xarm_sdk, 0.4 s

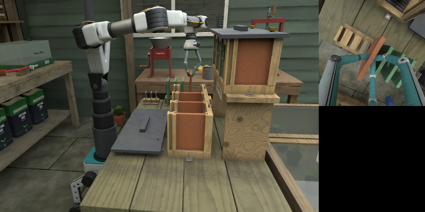R 576 -13 183, 0 -17 -99, -100 3 0, 6, tips 0 -14 199, 4 6 197, -4 6 197. Base. Camera 525 -1364 500, -10 93 -36, 100 9 -2
arm.set_servo_cartesian([575.8, -12.7, 183.3, -179.7, -9.9, -91.6])
arm.set_gripper_position(28)
arm.move_thumb(0.0, -13.6, 198.6)
arm.move_index(3.9, 5.7, 197.2)
arm.move_middle(-4.5, 5.7, 197.1)
base.move(0.0, 0.0, 0.0)

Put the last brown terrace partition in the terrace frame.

arm.set_servo_cartesian([575.3, -20.6, 278.2, -180.1, -9.1, -83.0])
arm.set_gripper_position(62)
arm.move_thumb(0.0, 6.6, 191.3)
arm.move_index(-13.8, -8.2, 187.8)
arm.move_middle(13.6, -8.2, 187.9)
